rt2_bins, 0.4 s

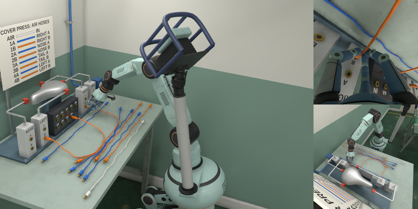R 589 -154 58, 49 8 -87, -17 99 -1, 5, tips 0 -21 146, 6 1 147, -6 1 147. Base. Camera -205 1296 919, 23 -87 -44, -95 -30 10

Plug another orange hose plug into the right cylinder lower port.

0 131 127 128 128 128 128 255 128 125 130 134 131 134 122 132 133 128 128 128
